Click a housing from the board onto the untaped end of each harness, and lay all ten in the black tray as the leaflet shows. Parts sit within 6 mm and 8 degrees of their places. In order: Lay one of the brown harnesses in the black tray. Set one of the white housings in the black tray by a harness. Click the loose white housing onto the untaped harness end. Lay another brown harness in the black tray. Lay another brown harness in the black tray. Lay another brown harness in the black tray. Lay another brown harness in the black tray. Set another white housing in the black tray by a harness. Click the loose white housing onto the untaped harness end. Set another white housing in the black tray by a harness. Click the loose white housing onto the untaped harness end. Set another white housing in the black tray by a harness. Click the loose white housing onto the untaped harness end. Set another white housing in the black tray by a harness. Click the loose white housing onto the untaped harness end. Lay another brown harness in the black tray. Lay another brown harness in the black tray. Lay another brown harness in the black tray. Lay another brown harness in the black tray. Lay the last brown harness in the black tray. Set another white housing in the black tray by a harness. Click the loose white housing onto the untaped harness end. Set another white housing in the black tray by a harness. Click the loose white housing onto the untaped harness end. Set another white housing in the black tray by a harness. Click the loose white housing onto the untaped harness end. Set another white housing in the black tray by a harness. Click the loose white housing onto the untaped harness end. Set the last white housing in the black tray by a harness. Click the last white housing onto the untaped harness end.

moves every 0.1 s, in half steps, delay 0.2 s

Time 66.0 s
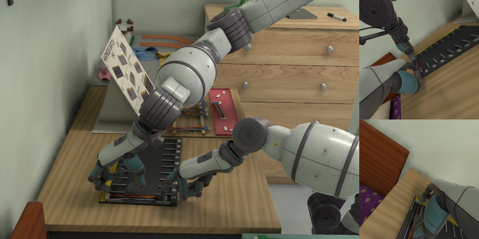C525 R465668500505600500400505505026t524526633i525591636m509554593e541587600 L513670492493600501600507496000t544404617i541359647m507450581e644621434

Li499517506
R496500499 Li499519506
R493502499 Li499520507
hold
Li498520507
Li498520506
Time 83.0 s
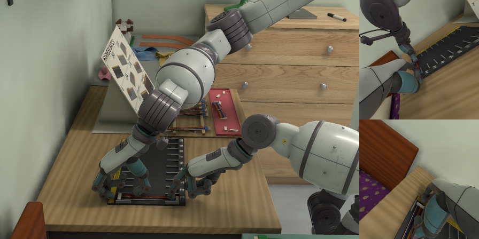C525 R468672499511599501401511492029t524524633i525591635m509555593e541588601 L518669494493600502600507501000t544404617i540363649m507450581e649622436

R499448514498494509500t500505500i500494500e484480543 L504516498
R507448533499490504500t500508500i501490500 L497502500
R514466564499480502500t501510500i501494499 L494484501
R523490591500472500500t501506500i501495500e501490622 L497470500
R528502608500468500500t501500500i500496500e509488636 L497456500i499509501
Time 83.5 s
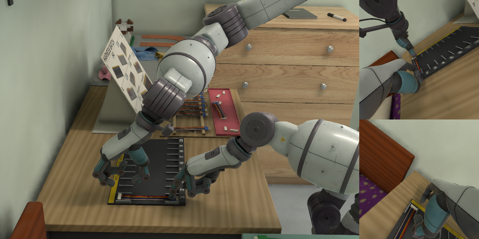C525 R468662502504600500401504488022t524528633i525587636m509555593e539585610 L517668494495600501600505501000t544404617i539372653m507450581e647622436

R529500609498466499500t499499500e515482633 L499444502i500497499
R531506607498466499500t499500500i500498500e525480628 L500454500i503481495
R531508607498466499500t499500500e528476623 L503468500
R531508607498466499500t501503499i501496499m500500499e532470619 L500482500i503483495
R529508609498466499500t500501500i500500499m500499500e533464614 L500490500
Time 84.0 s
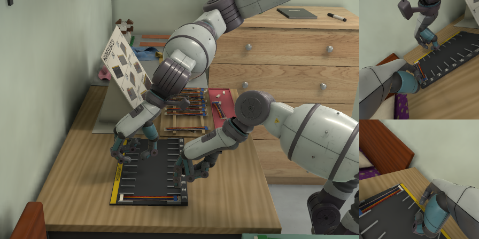C525 R474660528502600501408502462014t524533633i526581636m509555593e541581642 L517656494500600500600500501000t544404617i537381654m507450581e641621433

R528504608497466500500t500502499i500499499e535460608 L500496500
R529506609496466499500t500501500i500502500m500500501e536454601 Li500498500
R529506609497466498500i500501501
R528504608497468498500
R528504608497468498500
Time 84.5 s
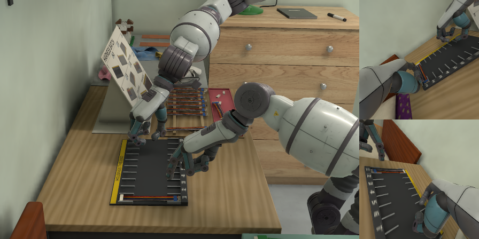C525 R481660555499600501423500436011t524536633i526580635m509554593e550572671 L517653494500600500600500501000t544404617i540364650m507450581e639620433

R528504608498466499500e530434569
R527504605497468500500e526432561
R526504601496470499500e530446553
R525504598497470498500e539470551
R522502596498470499500
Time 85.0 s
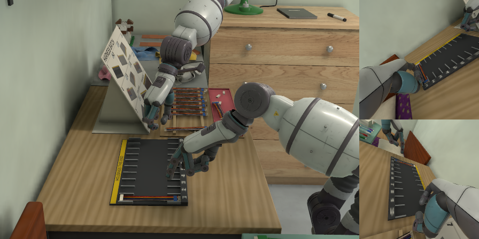C525 R488660582498600499446498416011t524536633i526581635m509554593e559556691 L517653494500600500600500501000t544404617i540364650m507450581e639620433

R524502597498470499500
R526504604497468498500
R526504604497468498500e559516538
R524506602498468499500e548508530
R519510580498474499500e531508519
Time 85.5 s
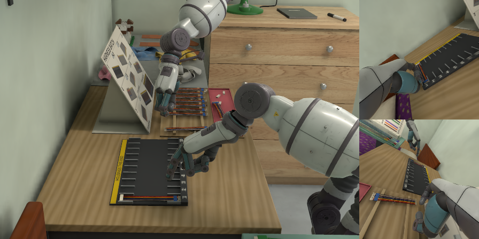C525 R494660608498600496470496405011t524536633i526581635m509554593e572555704 L517653494500600500600500501000t544404617i540364650m507450581e639620433

R512522550500484497500
R507526521
R501516508500498500500
R501510506500498500500
R500508503
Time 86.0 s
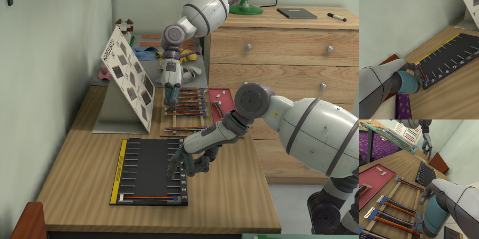C525 R499663625500600495488495401011t524536633i526581635m509554593e580557709 L517653494500600500600500501000t544404617i540364650m507450581e639620433

hold
hold
hold
hold
hold
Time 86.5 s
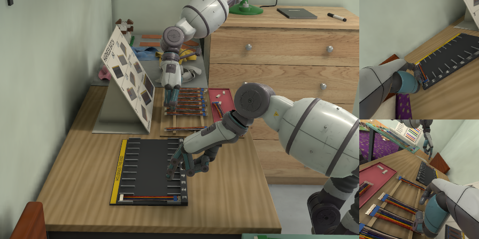C525 R499665625500600495489495401011t524536633i526581635m509554593e580558708 L517653494500600500600500501000t544404617i540364650m507450581e639620433

R503500500
R503496500
hold
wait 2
R500514500 L500500500
R500526500
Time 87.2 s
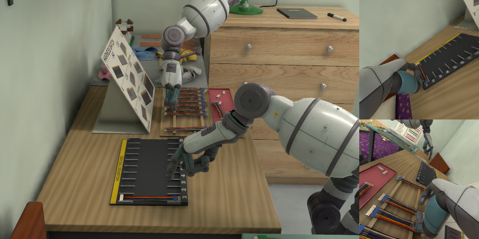C525 R499664625500600495489495401011t524536633i526581635m509554593e580558709 L517653494500600500600500501000t544404617i540364650m507450581e639620433

R503530500500502500500
R501524498500502500500
R500514500
R500508500
hold
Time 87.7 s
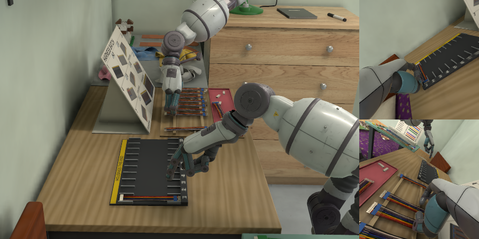C525 R499669625500600495488495401011t524536633i526581635m509554593e580561708 L517653494501600500600499501000t544404617i540364650m507450581e639620433

R500504500t500503501i500496500
Rt500504501i501495500
Ri501495500
Rt500498500i500499499
Rt500502498i500495497m500500498
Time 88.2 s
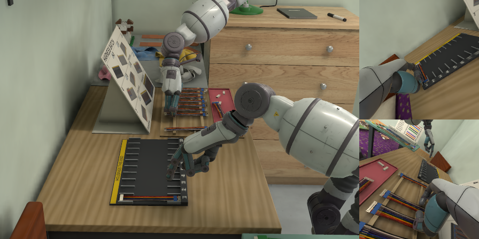C525 R499670625500600495488495401007t524538633i526578636m509554593e580561707 L517653494501600500600499501000t544404617i540364650m507450581e639620433

Rt501507496i502491495m500499496
Rt501511495i502488494
Rm500500496
Rt501512496m500500496
Ri502487495m500500496
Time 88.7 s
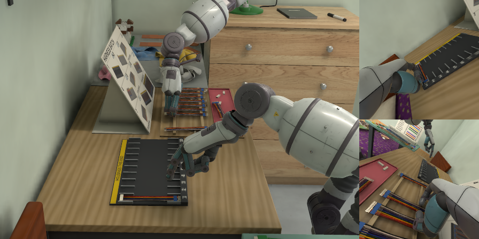C525 R499670625500600495488495401007t524538632i526577635m509554590e580561707 L517653494501600500600499501000t544404617i540364650m507450581e639620433

Rm500500496
Rt501512495m500500496
R502504501
R502492501m500500496
R502472501e502480507
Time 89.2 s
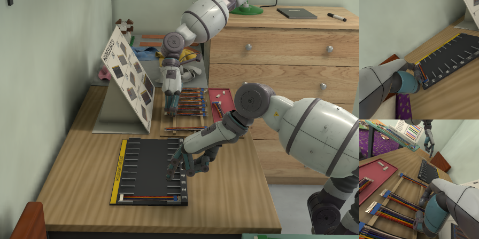C525 R499670625500600495488495401007t524538633i526577636m509554583e580561707 L517653494501600500600499501000t544404617i540364650m507450581e639620433

R500448500e505468514
R498430499i502488493m500502498e508462516
R499434484e501470511
R488440463e487476497
R485464435e465490480
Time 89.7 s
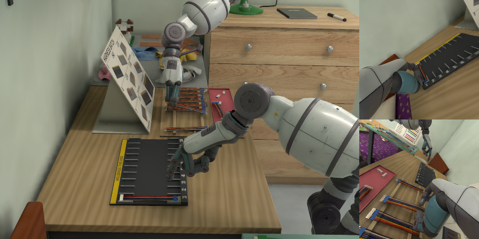C525 R499657624499600495488495401008t524538633i526576636m509556579e581554710 L517653494500600500600500501000t544404617i540364650m507450581e639620433

R479484410e447502464
R474498396e438510452
R473500391e435512444
R473498391e436510443
R475500392500498500500e437510438
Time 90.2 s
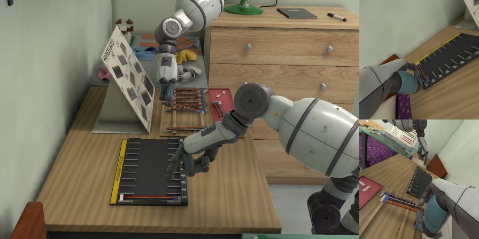C525 R494652604500600495489495401008t524538633i526576636m509556578e572553704 L517653494501600500600499501000t544404617i540364650m507450581e639620433

R478500392e436510435
R475498392e440506433
R475502392e441508429
R473498391e445506424
R475500392e447508421
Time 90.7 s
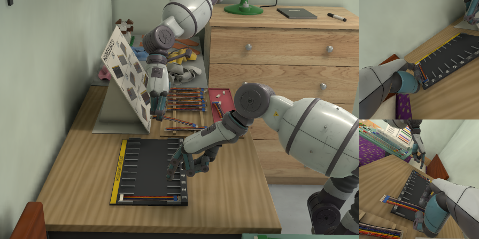C525 R488652576501600495489495401008t524537633i526576636m509556578e555556687 L517653494501600500600499501000t544404617i540364650m507450581e639620433

R477502393e451508419
R477502393e454508416
R475498392e456506413
R473500391499498502500e460508408
R475502392e464510406
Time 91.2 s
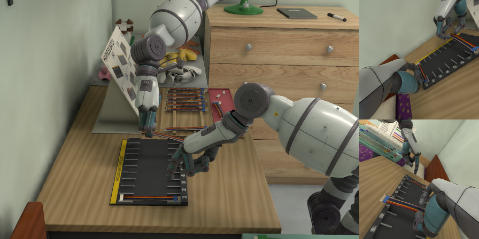C525 R481652548501600495489495401008t524537633i526576636m509556578e541558666 L517653494501600500600499501000t544404617i540364650m507450581e639620433

R475500392e468510404
R475500392e473508401
R475504395e479512400
R476508400e486516401
R483518424e493520418
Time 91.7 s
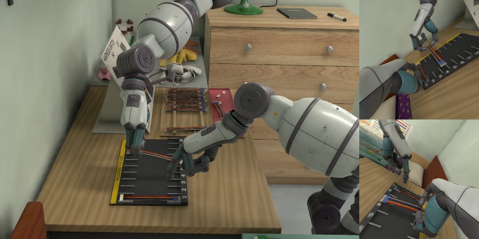C525 R475652520501600495490495401008t524537633i526576636m509556578e532561640 L517653494501600500600499501000t544404617i540364650m507450581e639620433

R490524457
R497526485
R498520499
R498510499
hold
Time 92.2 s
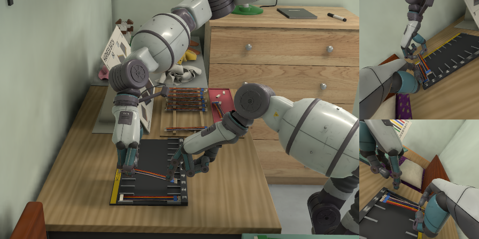C525 R472657506501600495490495401008t524537633i526576636m509556578e530565622 L517653494501600500600499501000t544404617i540364650m507450581e639620433

hold
R500502500
hold
hold
hold
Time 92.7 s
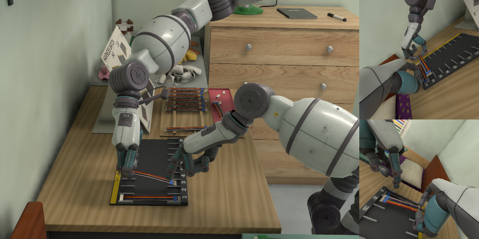C525 R472658506500600495490495401008t524537633i526576636m509556578e531566622 L517653494501600500600499501000t544404617i540364650m507450581e639620433

R505514496500498500500
R509530495500496500500
R509544495500496500500
R501542498
R500536500e507518485
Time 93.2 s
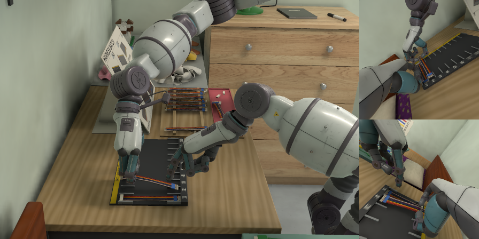C525 R473662505500600495492495400008t524537633i526576636m509556578e532569620 L517653494501600500600499501000t544404617i540364650m507450581e639620433

R500530500e504512488
R500518500
R503514500t501510495i501491496
Rt500503499i500497499
Rt500499500i500501500
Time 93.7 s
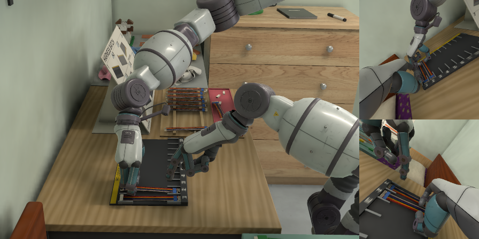C525 R473670505500600495493495400008t524537633i526576636m509556578e534574617 L517653494501600500600499501000t544404617i540364650m507450581e639620433

hold
Rt500498500i500501500
Rt500498500i500502500
Rt500497500i500503500
hold
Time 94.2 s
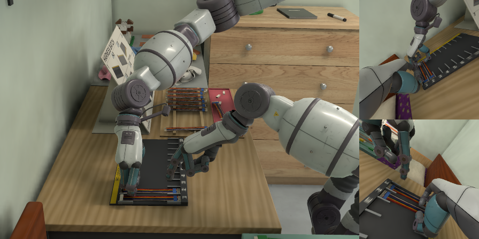C525 R473670505500600495493495400010t524536633i526577636m509556578e534574617 L517653494501600500600499501000t544404617i540364650m507450581e639620433

hold
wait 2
R499488502
R499474502
R499454507t500501500m500499505
R505448516t500502500m500498509
